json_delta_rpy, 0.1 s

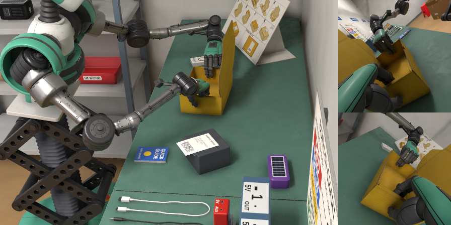R 535 45 49, 7 24 -97, 21 95 25, 5, tips 16 38 123, 24 57 124, 6 58 123, -10 43 56, -22 42 51. L 571 273 46, 1 -31 -95, 7 95 -31, 8, tips 16 -33 124, 23 -56 125, 6 -57 125, -10 -42 59, -21 -40 55. Base. Camera 707 -1508 982, -15 84 -53, 99 13 -8

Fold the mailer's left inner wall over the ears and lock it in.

{"right": {"position": {"x": 0.0, "y": -0.1, "z": 3.0}, "rotation": {"roll": -0.6, "pitch": 0.2, "yaw": 0.0}, "grip": 0.00, "thumb": {"thumb_x": -1.0, "thumb_y": -5.5, "thumb_z": 2.0}, "index": {"index_x": 0.9, "index_y": 3.1, "index_z": 1.0}, "middle": {"middle_x": 0.4, "middle_y": 3.6, "middle_z": 1.5}}, "left": {"position": {"x": 0.0, "y": 0.0, "z": 5.3}, "rotation": {"roll": 1.0, "pitch": 0.0, "yaw": -0.1}, "thumb": {"thumb_x": 0.0, "thumb_y": 2.7, "thumb_z": 0.6}, "index": {"index_x": -0.4, "index_y": -1.1, "index_z": 0.6}}}
